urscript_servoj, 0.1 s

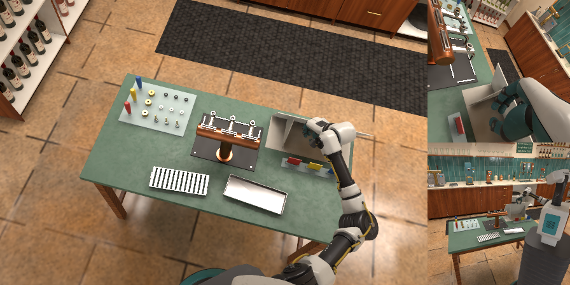R joints 19 68 88 66 -73 -3, 467 -589 301, -2 -5 -100, 100 -1 -2, 12, tips 15 34 123, 23 60 125, 6 61 124, -10 40 66, -21 39 59. Torso joints 437. Base. Camera 63 122 1552, 38 -24 -89, -43 -90 6
servoj([0.3356, 1.1948, 1.5389, 1.1516, -1.2676, -0.0462])
rq_move(223)
set_thumb([0.015, 0.034, 0.123])
set_index([0.023, 0.060, 0.125])
set_middle([0.006, 0.061, 0.124])
set_ring([-0.010, 0.040, 0.066])
set_little([-0.021, 0.039, 0.059])
set_torso([0.437])
set_base([0.000, 0.000, 0.0000])

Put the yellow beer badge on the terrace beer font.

servoj([0.1252, 1.2574, 1.5146, 1.1274, -1.0271, 0.1207])
rq_move(255)
set_thumb([0.016, 0.045, 0.120])
set_index([0.022, 0.055, 0.124])
set_middle([0.006, 0.055, 0.123])
set_ring([-0.010, 0.040, 0.063])
set_little([-0.021, 0.039, 0.056])
set_base([0.000, 0.000, 0.0002])
